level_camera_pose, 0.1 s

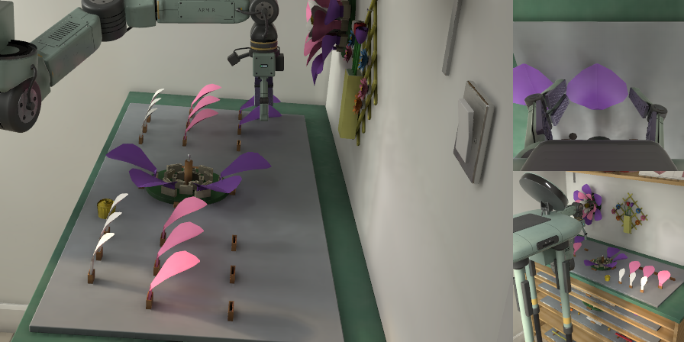R 66 619 1864, 8 100 0, 0 0 -100, 100. Base. Camera 695, 3 39 92, 100 -8 0
R516655716508600500500500400100 B500500500

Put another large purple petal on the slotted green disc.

R516656716508600500500500400094
